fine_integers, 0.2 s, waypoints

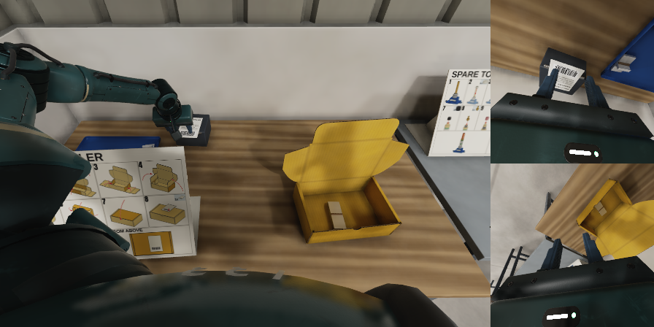R 414 -196 346, 25 12 -96, 2 99 13, 40. L 513 561 118, 34 24 -91, -60 80 -1, 52. Base. Head 32 48. Camera 96 42 644, 57 36 -74, 53 -85 0
41407,-19613,34617,516,28794,1865,3991,51331,56126,11768,-8615,25898,1709,5157,0,0,0,5587,8361

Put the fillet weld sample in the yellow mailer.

41432,-19625,34610,519,28795,1860,3991,48951,60915,11020,-8676,25669,1796,5157,-3,7,1,5572,8360
